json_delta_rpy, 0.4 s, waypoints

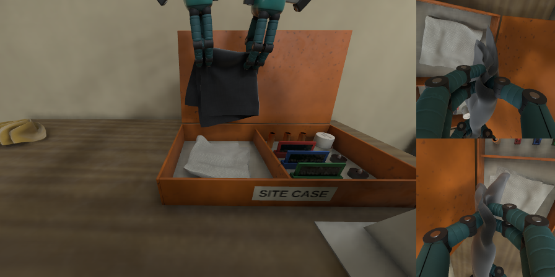R 599 -105 273, 24 10 -97, -97 -9 -24, 0, tips 0 -8 142, 12 10 144, -12 10 145. L 595 12 279, 26 -7 -96, 96 11 25, 0, tips 0 5 142, 12 -8 145, -12 -8 145. Base. Head 0 28. Camera 199 0 270, 88 0 -47, 0 -100 0

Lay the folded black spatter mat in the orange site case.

{"right": {"position": {"x": 42.5, "y": 2.0, "z": -80.6}, "rotation": {"roll": -0.2, "pitch": -2.6, "yaw": 6.1}, "thumb": {"thumb_x": 0.0, "thumb_y": 17.7, "thumb_z": -10.2}, "index": {"index_x": 0.0, "index_y": -14.4, "index_z": -6.5}, "middle": {"middle_x": 0.0, "middle_y": -15.8, "middle_z": -7.3}}, "left": {"position": {"x": 26.6, "y": -0.3, "z": -79.7}, "rotation": {"roll": -0.4, "pitch": -2.3, "yaw": 6.0}, "thumb": {"thumb_x": 0.0, "thumb_y": -17.0, "thumb_z": -10.0}, "index": {"index_x": 0.0, "index_y": 16.0, "index_z": -7.9}, "middle": {"middle_x": 0.0, "middle_y": 15.3, "middle_z": -7.4}}, "base": {"forward": 0.0, "left": 0.1, "turn_left": 0.0}}
